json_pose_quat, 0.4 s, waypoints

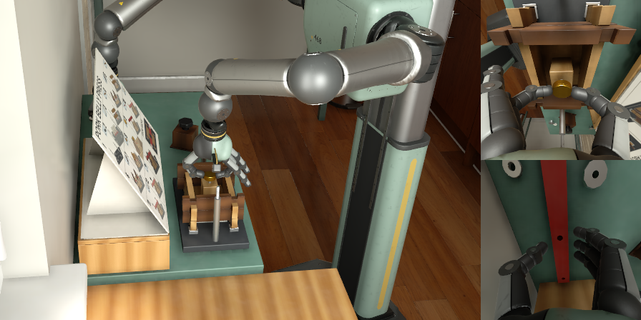R 592 -400 50, -3 2 -100, -97 26 3, 42, tips 0 -31 145, 23 28 146, 0 29 147, -23 29 147. L 464 42 116, -7 -19 -98, 93 -36 0, 26, tips 0 24 129, 23 -91 138, 0 -19 131, -23 -91 138. Base. Camera 1033 1304 1078, -38 -74 -55, -91 42 6
{"right": {"position": [0.592, -0.400, 0.050], "rotation": [0.005, 0.609, -0.793, -0.015], "gripper": 0.042, "thumb": [0.000, -0.031, 0.145], "index": [0.023, 0.028, 0.146], "middle": [0.000, 0.029, 0.147], "ring": [-0.023, 0.029, 0.147]}, "left": {"position": [0.464, 0.042, 0.116], "rotation": [0.059, 0.820, 0.564, -0.082], "gripper": 0.026, "thumb": [0.000, 0.024, 0.129], "index": [0.023, -0.091, 0.138], "middle": [0.000, -0.019, 0.131], "ring": [-0.023, -0.091, 0.138]}, "base": [0.000, 0.000, 0.000]}

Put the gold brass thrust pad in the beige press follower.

{"right": {"position": [0.592, -0.399, 0.049], "thumb": [0.000, -0.030, 0.145], "index": [0.023, 0.029, 0.146]}, "left": {"position": [0.464, 0.042, 0.109], "rotation": [0.062, 0.819, 0.564, -0.084], "gripper": 0.010, "thumb": [0.000, 0.022, 0.128], "index": [0.023, -0.092, 0.138], "middle": [0.000, -0.015, 0.129], "ring": [-0.023, -0.090, 0.138]}}
